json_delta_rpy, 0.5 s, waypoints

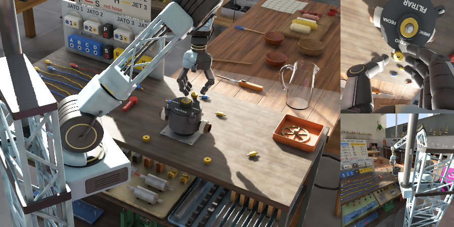R 646 251 989, 0 0 -100, -71 70 0, 39, tips 0 -32 176, 30 30 178, 0 30 178, -30 31 178. Base. Camera -321 -1158 2010, 43 71 -56, 87 -50 4

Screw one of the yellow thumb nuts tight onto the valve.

{"arm": {"position": {"x": -0.5, "y": 0.5, "z": -18.5}, "rotation": {"roll": 0.0, "pitch": 0.0, "yaw": 3.0}, "grip": 0.11, "thumb": {"thumb_x": 0.0, "thumb_y": 13.2, "thumb_z": 0.0}, "index": {"index_x": 0.0, "index_y": -13.3, "index_z": 0.0}, "middle": {"middle_x": 0.0, "middle_y": -12.9, "middle_z": 0.0}, "ring": {"ring_x": 0.0, "ring_y": -13.4, "ring_z": 0.0}}, "base": {"forward": 0.0, "left": 0.1, "turn_left": 0.0}}
